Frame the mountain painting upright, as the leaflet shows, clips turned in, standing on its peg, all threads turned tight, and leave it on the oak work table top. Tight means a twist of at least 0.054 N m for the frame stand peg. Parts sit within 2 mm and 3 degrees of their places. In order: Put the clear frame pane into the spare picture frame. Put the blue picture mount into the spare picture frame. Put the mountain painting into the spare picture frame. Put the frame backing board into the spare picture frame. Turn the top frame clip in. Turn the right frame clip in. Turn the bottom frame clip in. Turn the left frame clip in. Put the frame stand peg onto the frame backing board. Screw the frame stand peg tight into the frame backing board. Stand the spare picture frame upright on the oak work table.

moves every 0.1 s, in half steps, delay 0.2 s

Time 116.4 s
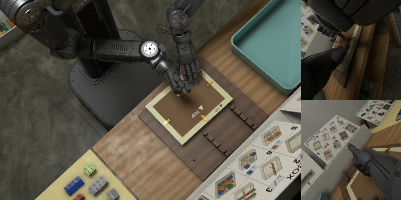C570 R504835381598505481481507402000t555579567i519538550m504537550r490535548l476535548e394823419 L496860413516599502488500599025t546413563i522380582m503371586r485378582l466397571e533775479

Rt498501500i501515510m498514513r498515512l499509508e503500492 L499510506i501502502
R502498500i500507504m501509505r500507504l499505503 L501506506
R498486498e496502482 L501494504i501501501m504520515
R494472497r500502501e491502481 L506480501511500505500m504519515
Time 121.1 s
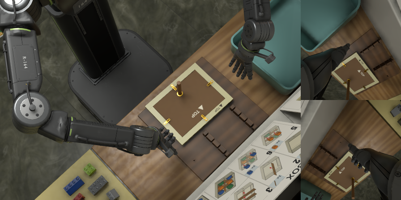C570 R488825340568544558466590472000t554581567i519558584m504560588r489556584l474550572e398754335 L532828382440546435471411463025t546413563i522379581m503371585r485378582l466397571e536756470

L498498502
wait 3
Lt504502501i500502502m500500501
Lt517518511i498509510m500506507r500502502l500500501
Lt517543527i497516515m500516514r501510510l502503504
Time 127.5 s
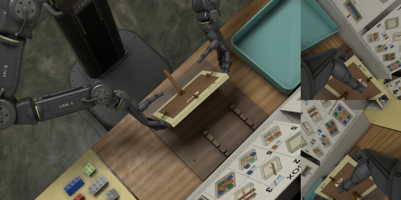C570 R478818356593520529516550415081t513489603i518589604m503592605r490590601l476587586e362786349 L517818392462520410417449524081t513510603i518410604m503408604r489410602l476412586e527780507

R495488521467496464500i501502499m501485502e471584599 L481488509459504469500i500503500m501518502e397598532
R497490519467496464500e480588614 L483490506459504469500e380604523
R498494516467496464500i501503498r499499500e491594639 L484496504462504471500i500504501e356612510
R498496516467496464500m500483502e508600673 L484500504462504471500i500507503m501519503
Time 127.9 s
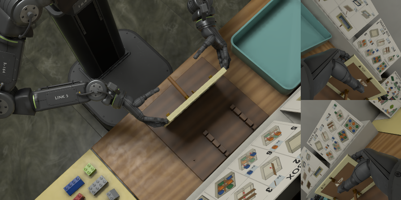C570 R476816359596508527524528407081t513489603i518589604m503592605r490591602l476587586e355799362 L515816394464508407410472532081t513510603i517411604m504408604r489409602l476412586e514794515

R497502519467496466500 L483506506464502471500i501509503
R491508521468498470500m500481502 L480510513466502472500m501520503r500502500e316590453
R487514524474498475500i500502499m501480503 L476510513472504476500m500520502
R485512524479498481500m501479503r500497501 L476504513477504481500r500500499
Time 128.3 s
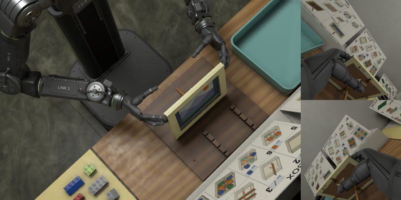C570 R475814360596494527527504404081t513489603i518591604m503594604r489591602l476587586e355814387 L514815395465495407407495536081t513510603i518413605m504409605r490410603l476412586e489812516

R491508521486496486500 L479500509484504488500i500506501m500516501
R496502517i500502498m502479502e526502543 L482498502489504493500r500498500
R500498512i500502499m502480502r501499500e507500509 Li500505501m501513501r500499500
R501496510497494496500i500501500m502480502e501500496 Li499504501m501511501
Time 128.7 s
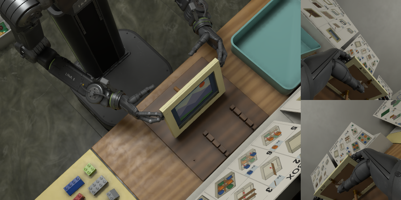C570 R472816362596488527525490404081t513489603i518590604m502591605r489589602l476587586e366822418 L512816398465489407407509535081t513511603i518418606m503415606r489411602l476412586e467820510

Ri499500500e501502494 Lm501510502
Rm502480502 L489496495498506498500i499505501
Ri500499500r500501500 Lm501509502
R507496509 Lm501509501
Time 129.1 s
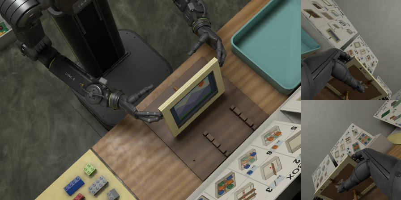C570 R471816363596487527525489404081t513489603i518590604m503590605r490589602l476587586e367822420 L511816399465488407407510534081t513510603i518418606m503414606r489410602l476412586e465820508

Li500505501m501508501
hold
Lm501507501
Lm501507501
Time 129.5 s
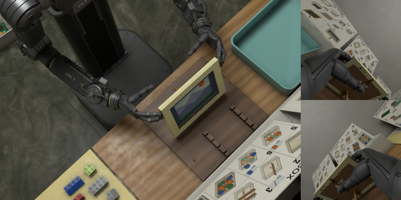C570 R471816363596487527525489404081t513489603i518589604m504590605r490590602l476587586e367822420 L511816399465488407407511534081t513510603i517417606m503413606r489410602l476412586e464820508

Lm501506501
hold
hold
Lm501506502
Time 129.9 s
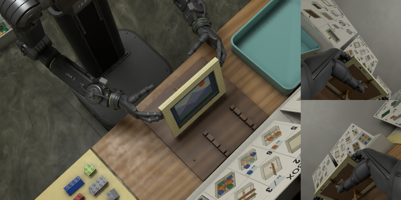C570 R472816363596487527525489404081t513489603i518589604m504589605r490590602l476587586e367822420 L511816399465487407407511534081t513510603i518416606m503412605r489410602l476412586e464820508

hold
Li499508502
Lm501507501
Rm500483502
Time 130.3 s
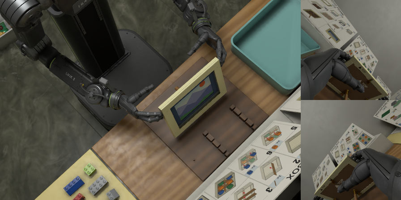C570 R472816363596487527525489404081t513489603i518589604m504589605r490590602l476587586e367822420 L511816399464487407407511534081t513510603i518415605m503411606r489410602l476412586e464820508

Li500510502
hold
hold
Li500508501m502506501
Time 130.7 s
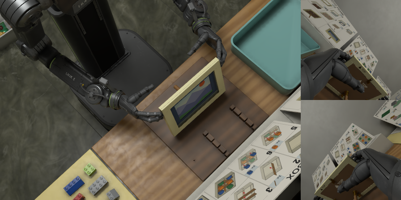C570 R472816363596487527525489404081t513489603i518589604m503589605r490590602l476587586e367822420 L511816399464487407407511534081t513510603i517415605m503411605r489410602l476412586e464820508

Rm502483502
hold
Li499509502
Li499510503m501505502
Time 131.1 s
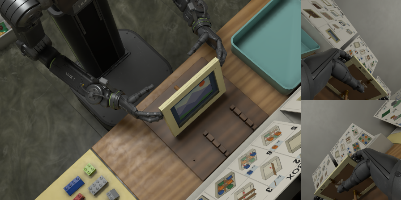C570 R472816363595487527526489404081t513489603i518589604m503589605r490590602l476587586e367822420 L511816399464487407407511534081t513510603i518415605m504411605r489410602l476412586e464820508

hold
Li499510502m500505502
Rm502484501 Li499510502m500506501
Li500508501
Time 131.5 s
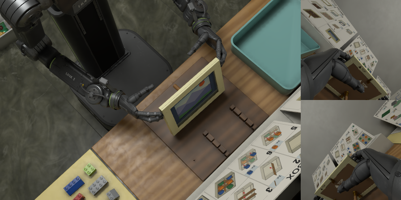C570 R472816363595487527526489404081t513489603i518589604m503589606r490590602l476587586e367822420 L511816399464487407407511534081t513510603i517415606m504410606r489410602l476412586e464820508

Li500506501
Rm501484502 Li500504501
Li500503501m500503501
Li500502500m501502500
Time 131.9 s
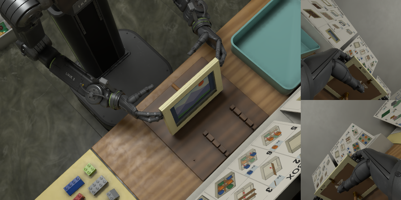C570 R471816363596487527525489404081t513489603i518589604m504589605r490590602l476587586e367822420 L511816399464487407407511534081t513510603i517417606m503412606r489410602l476412586e464820508

Li501501500
Li501502500
Li501502500
Li500501500m500504501
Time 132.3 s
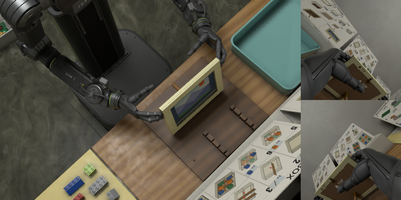C570 R472816363595487527526489404081t513489603i518589604m503589605r490590602l476587586e367822420 L511816399464487408407511535081t513510603i517414605m504410605r489410602l476412586e464820508

hold
Rm501485502 Li500501500m500505502
Li501501500
Li501501500m500506502
Li501501500m500507501
